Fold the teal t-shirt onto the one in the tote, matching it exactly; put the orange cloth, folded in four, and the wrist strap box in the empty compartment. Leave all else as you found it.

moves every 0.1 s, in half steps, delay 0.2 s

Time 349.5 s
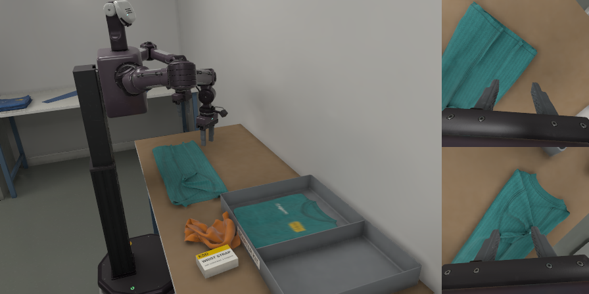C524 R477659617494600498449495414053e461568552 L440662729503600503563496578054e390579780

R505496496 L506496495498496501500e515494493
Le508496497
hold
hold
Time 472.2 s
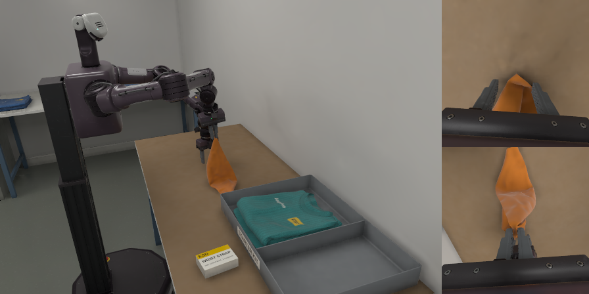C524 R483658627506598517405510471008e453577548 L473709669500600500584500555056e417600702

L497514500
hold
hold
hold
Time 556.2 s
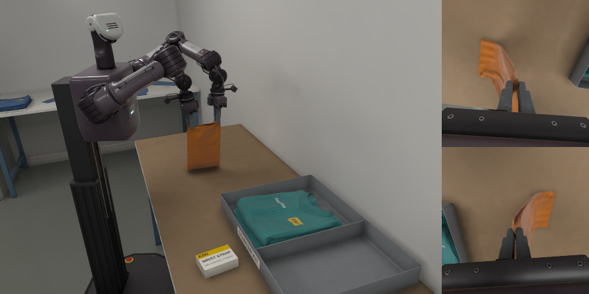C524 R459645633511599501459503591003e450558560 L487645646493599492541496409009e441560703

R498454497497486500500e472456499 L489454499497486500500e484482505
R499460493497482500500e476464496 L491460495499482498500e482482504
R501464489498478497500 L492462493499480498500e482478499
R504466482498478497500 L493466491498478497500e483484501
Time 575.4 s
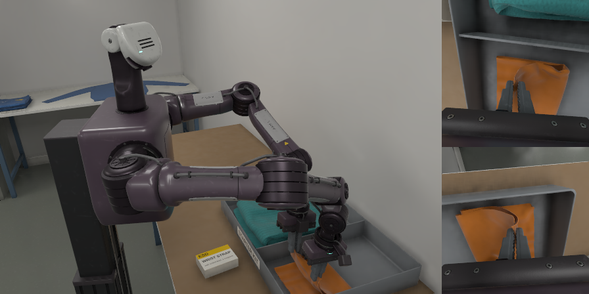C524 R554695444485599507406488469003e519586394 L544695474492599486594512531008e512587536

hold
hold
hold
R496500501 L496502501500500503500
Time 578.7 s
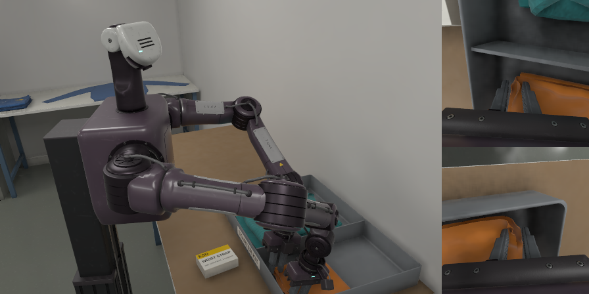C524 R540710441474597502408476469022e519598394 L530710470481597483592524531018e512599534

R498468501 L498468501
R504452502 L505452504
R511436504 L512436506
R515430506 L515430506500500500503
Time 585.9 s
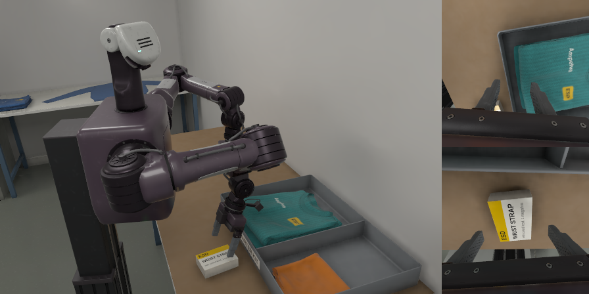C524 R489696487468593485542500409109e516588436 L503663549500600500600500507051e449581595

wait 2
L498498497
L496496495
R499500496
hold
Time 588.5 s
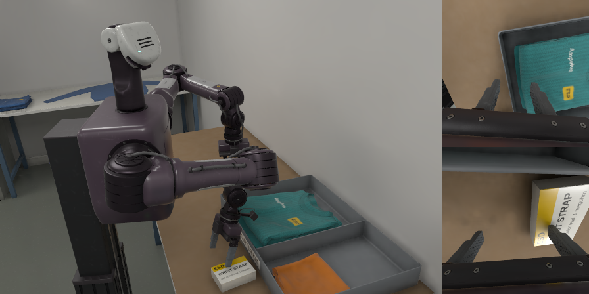C524 R486707486473594478543491410109e513603439 L503663548500600500600500507051e449580595

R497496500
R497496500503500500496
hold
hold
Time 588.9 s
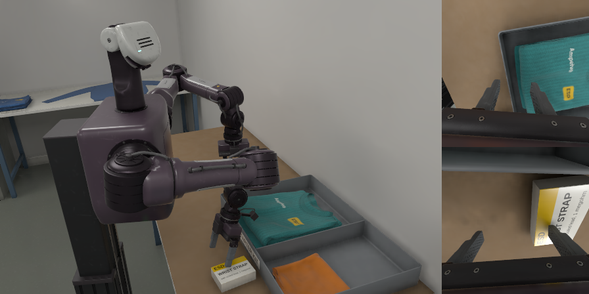C524 R486707486472594478543492410109e514602439 L503663548500600500600500507051e449580595

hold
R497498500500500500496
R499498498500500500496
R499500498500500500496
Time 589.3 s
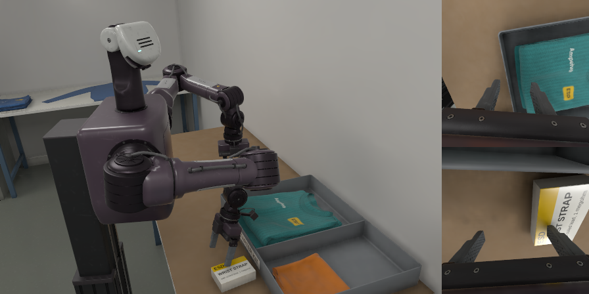C524 R486707486472594479543493410103e514602438 L503663548500600500600500507051e449580595

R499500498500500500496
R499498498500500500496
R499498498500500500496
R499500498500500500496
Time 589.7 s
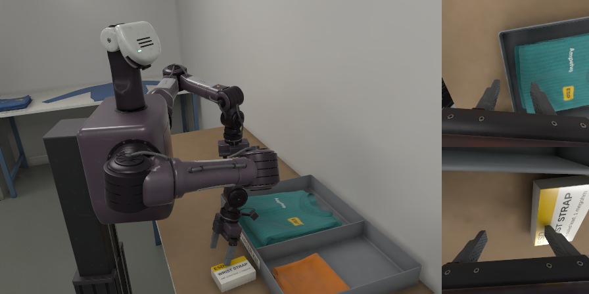C524 R486707486472594479543492410095e514602439 L503663548500600500600500507051e449580595

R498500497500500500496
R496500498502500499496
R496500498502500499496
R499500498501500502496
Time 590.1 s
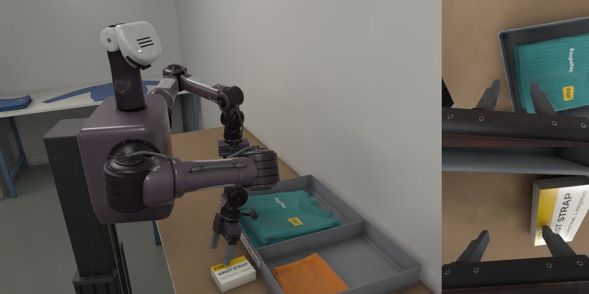C524 R486707486472594479543492410087e514602439 L503663548500600500600500507051e449580595

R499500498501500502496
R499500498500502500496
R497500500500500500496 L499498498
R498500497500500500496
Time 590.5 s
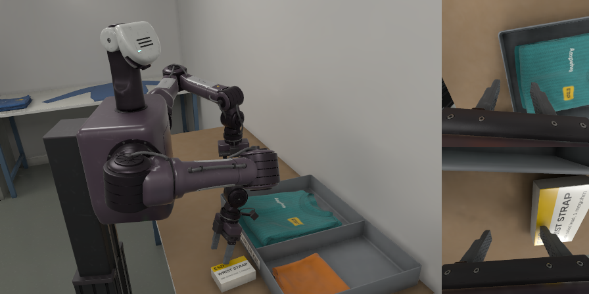C524 R486706486472594479543493410079e514602438 L503663548500600500600500507051e449580595

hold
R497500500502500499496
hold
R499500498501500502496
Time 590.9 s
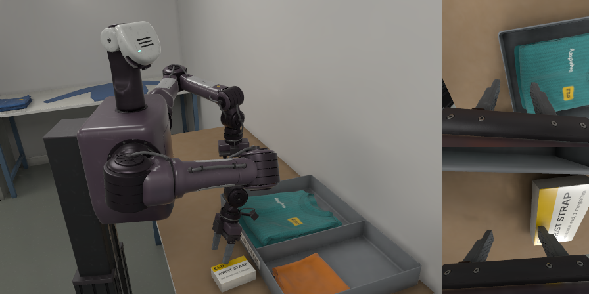C524 R486706486472594479543492410072e514602439 L503663548500600500600500507051e449580595

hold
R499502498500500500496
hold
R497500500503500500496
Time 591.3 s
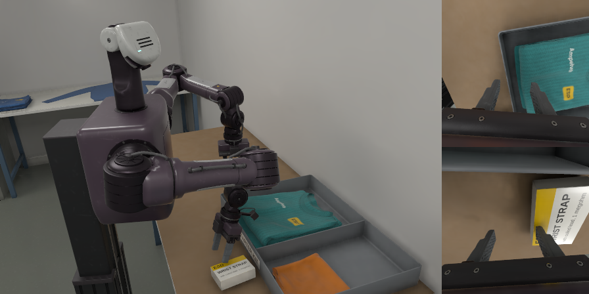C524 R486706486472593479543492410064e514602439 L503663548500600500600500507051e449580595

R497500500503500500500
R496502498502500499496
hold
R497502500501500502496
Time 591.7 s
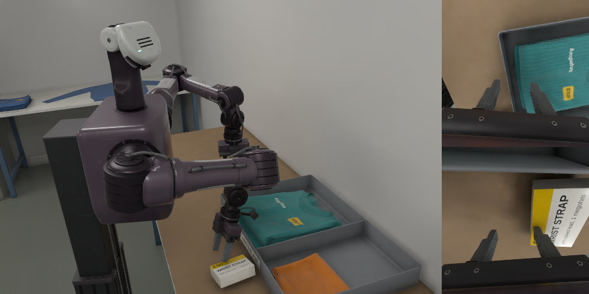C524 R486706486472594479542492410057e514602439 L503663548500600500600500507051e449580595

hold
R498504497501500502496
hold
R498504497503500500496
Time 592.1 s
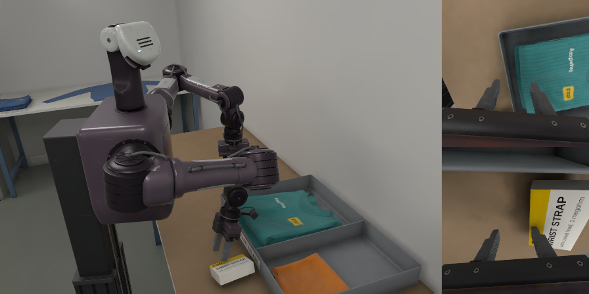C524 R486706487472594478542492410049e514602439 L503663548500600500600500507051e449580595

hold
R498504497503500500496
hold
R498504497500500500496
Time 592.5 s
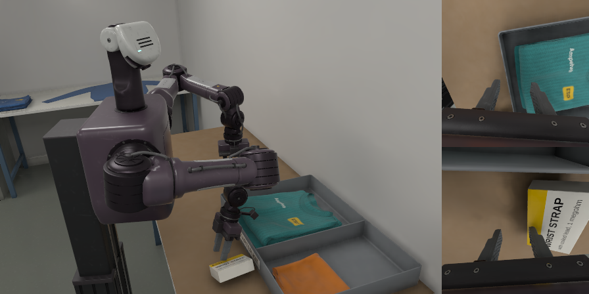C524 R486706487472594479543492410041e514602439 L503663548500600500600500507051e449580595

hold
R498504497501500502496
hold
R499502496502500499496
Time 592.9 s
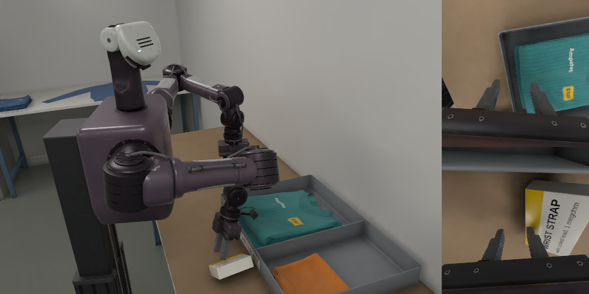C524 R486706487472594479543492410033e514602439 L503663548500600500600500507051e449580595

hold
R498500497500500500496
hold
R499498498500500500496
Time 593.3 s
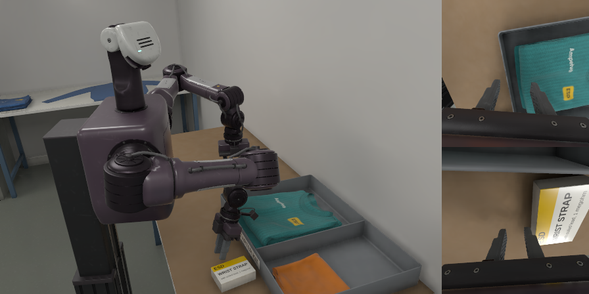C524 R486707486472594479543493410025e514602438 L503663548500600500600500507051e449580595

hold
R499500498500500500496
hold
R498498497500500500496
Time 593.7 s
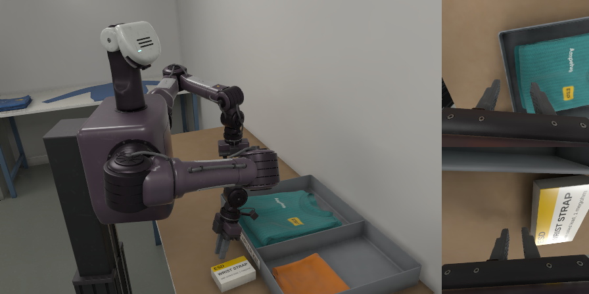C524 R486706486472594479543492410017e514602439 L503663548500600500600500507051e449580595

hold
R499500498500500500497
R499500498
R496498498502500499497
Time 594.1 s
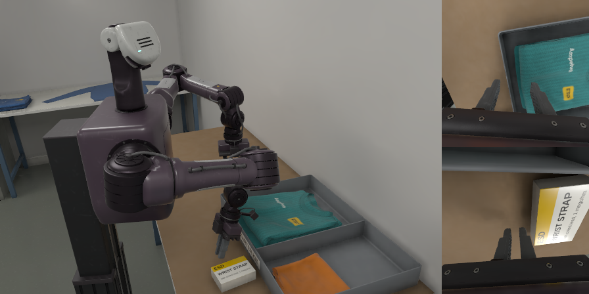C524 R486706486472594479543492410010e514602439 L503663548500600500600500507051e449580595

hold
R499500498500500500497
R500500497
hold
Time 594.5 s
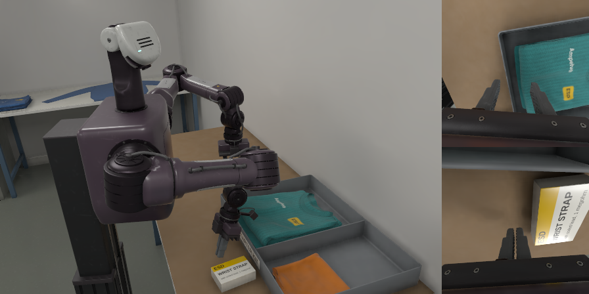C524 R486706486472594479543493410000e514602438 L503663548500600500600500507051e449580595

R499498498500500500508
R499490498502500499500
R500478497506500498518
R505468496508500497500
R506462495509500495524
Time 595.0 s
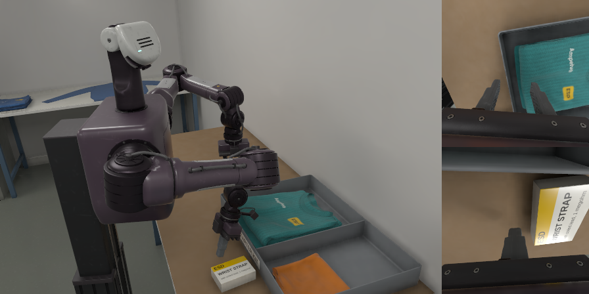C524 R486706487472594479543493410000e514602438 L503663548500600500600500507051e449580595

R508460491511502494500
R510458487511502491526
R512464480510500490500
R514472476509500488534
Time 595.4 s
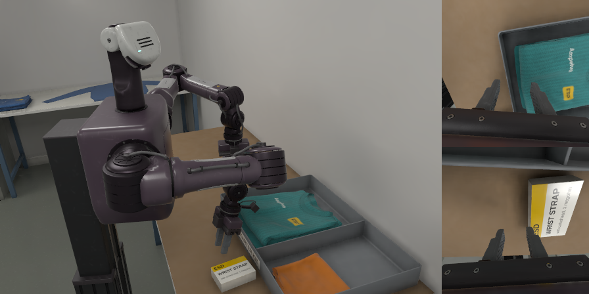C524 R488698486475596486542498409036e517597431 L503663548500600500600500507051e449580595

R519476470509500485500
R522480460508500484529
R521486458506498485500
R518492461506498488512
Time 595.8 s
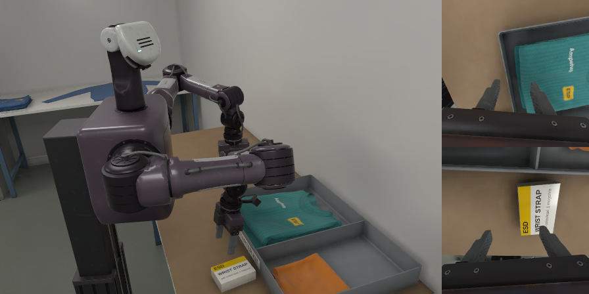C524 R492691481485599493542500409084e520591421 L503663548500600500600500507051e449580595

R515494468504500492500
R509496475502500496500
R505498486500500497500
R501500494
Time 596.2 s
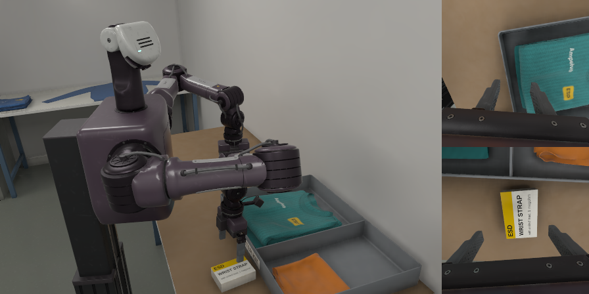C524 R496689473494600498542500409110e521588411 L503663548500600500600500507051e449580595

hold
hold
hold
R502500496 B499500501
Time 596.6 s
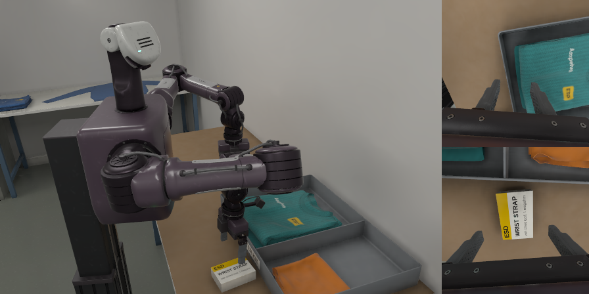C524 R497689471495600498542500409110e521587410 L503663548500600500600500507051e449580595

R504500495 B498500502
R505498494502502499500 B496501504
R509498493 B494501505
R514498492500502500500 B493501506
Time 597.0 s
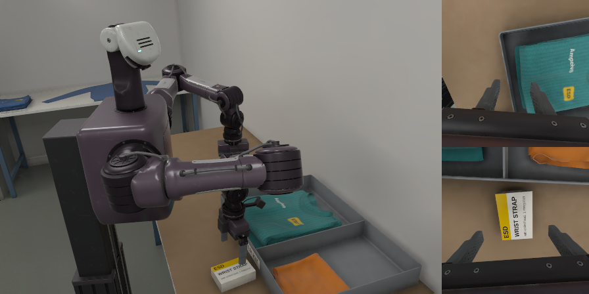C524 R497689471495600498543500410110e520587410 L502663549500600500600500507051e448580595

R517498489500504500500 B491501508
R520500487500504500500e500490487 B490501509
R522500486500504500500 B489501510
R525498486500504500500 B488501511
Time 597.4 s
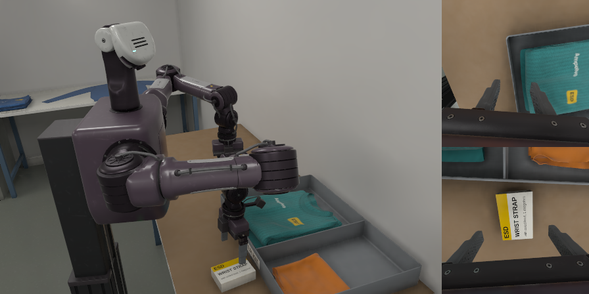C524 R498689471495600498542500409110e518587409 L497663551500600500600500509051e442580596

R526500485500504500500 B486502512
R528498484502506499500 B486502512
R529498482500506500500 B485502513
R531500481500506500500 B484502514
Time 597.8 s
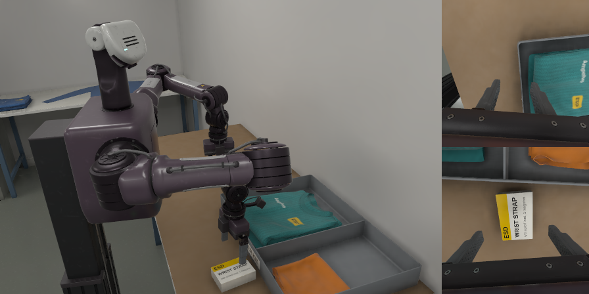C524 R498689471495600498543501409110e514585409 L488663553500600500599500513051e433579597

R531500481500506500500 B484502514
R531498481500504500500 B484501514
R534498481499506498500 B484501514
R534498481500506497500 B484502514
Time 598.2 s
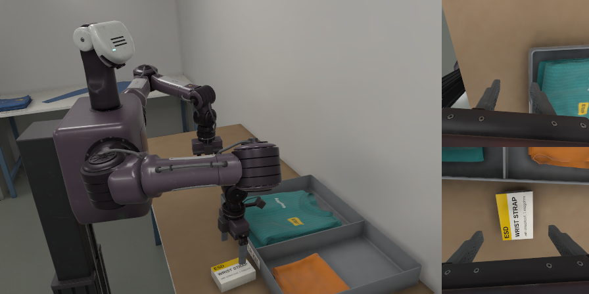C524 R497689471495600498542500409110e510585408 L477663556500600500599500517051e420579597

R529498482502506499500 B485502513
R528500484500506500500 B485502513
R529500482500504500500 B486502513
R528500484500504500500 B486502512
